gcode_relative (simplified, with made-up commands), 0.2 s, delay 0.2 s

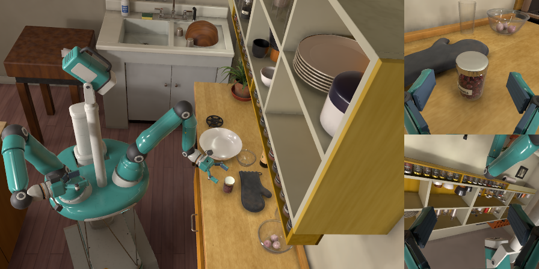R 323 -112 419, -15 99 -8, -91 -17 -38, 96. L 306 585 92, 84 50 -19, 51 -86 0, 96. Camera 1314 -214 1585, -61 39 -69, 45 89 10

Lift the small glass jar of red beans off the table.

T1 G91 G1 X0.4 Y0.0 Z-0.1
T2 G91 G1 X14.8 Y8.3 Z-17.3 A0.5 B0.0 C-0.1 S82.0
